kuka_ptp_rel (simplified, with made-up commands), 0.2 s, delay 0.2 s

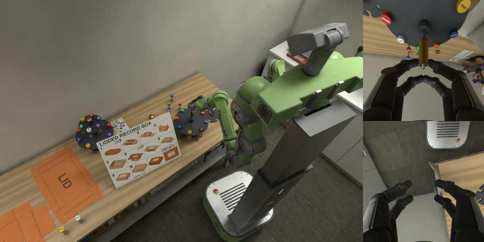R joints 13 -36 64 90 105 164 2, 373 -265 148, 0 0 -100, 0 100 0, 46, tips 18 -31 146, 18 31 147, -18 31 147, -18 -31 147. L joints -4 -32 29 132 127 110 75, 437 250 224, 63 26 -73, -39 92 0, 13, tips 18 14 146, 18 -16 146, -18 -5 142, -18 5 142. Torso joints 768. Base. Camera -383 772 1324, 54 -30 -79, -44 -90 4

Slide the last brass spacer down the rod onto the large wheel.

R: GRIP(46.1)
L: PTP_REL {A1 -0.01, A2 -0.07, A3 -0.86, A4 -0.28, A5 0.66, A6 -1.56, A7 1.09}
L: GRIP(0.2)
